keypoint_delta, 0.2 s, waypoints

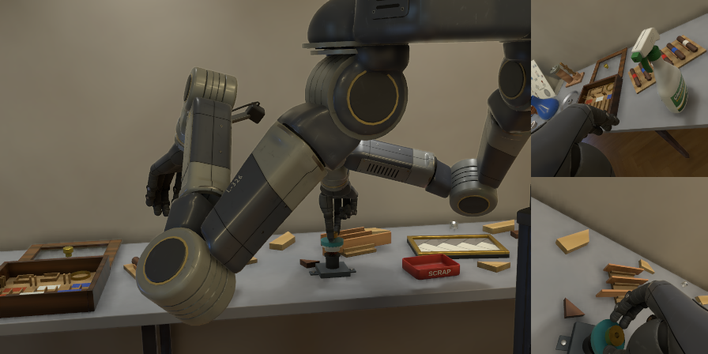R 134 392 1325, 0 100 1, 24 -1 97, 28, tips 15 26 125, 24 69 126, 7 68 126, -10 40 66, -22 39 59. L -138 262 1019, 0 100 0, 60 0 -80, 96, tips 15 12 123, 21 -106 124, 4 -106 125, -13 -107 122, -28 -104 102. Base. Camera 487, -1 20 98, 100 3 0

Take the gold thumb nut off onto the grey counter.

R500500500502500508498500491t500506500i500493500m500494500r500500500l500500500 L500500500500500500500500500 B500500500
